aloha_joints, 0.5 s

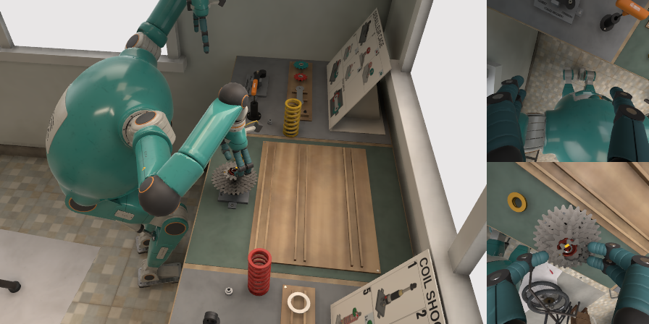R joints 140 121 -71 132 -57 108 -60, 320 -362 106, -1 -1 -100, 29 -96 1, 54, tips 0 -36 135, 12 35 135, -12 35 136. L joints 161 68 -63 112 -39 111 4, 313 119 251, 0 0 -100, 0 -100 0, 126, tips 0 75 145, 12 -74 147, -12 -74 147. Torso joints 259. Base. Camera 158 -1207 958, 16 70 -70, 98 -22 0
[2.807, 1.184, -1.100, 1.958, -0.687, 1.936, 0.078, 1.00, 0.000, 0.075, 0.145, 0.012, -0.074, 0.147, -0.012, -0.074, 0.147, 2.439, 2.116, -1.238, 2.308, -0.999, 1.887, -1.045, 0.43, 0.000, -0.036, 0.135, 0.012, 0.035, 0.135, -0.012, 0.035, 0.136, 0.259, 0.000, 0.000, 0.000]

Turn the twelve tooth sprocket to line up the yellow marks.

[2.807, 1.184, -1.100, 1.958, -0.687, 1.935, 0.078, 1.00, 0.000, 0.075, 0.145, 0.012, -0.074, 0.147, -0.012, -0.074, 0.147, 2.402, 2.208, -1.228, 2.301, -0.984, 1.821, -0.846, 0.38, 0.000, -0.033, 0.133, 0.012, 0.033, 0.135, -0.012, 0.033, 0.135, 0.259, 0.000, 0.000, 0.000]
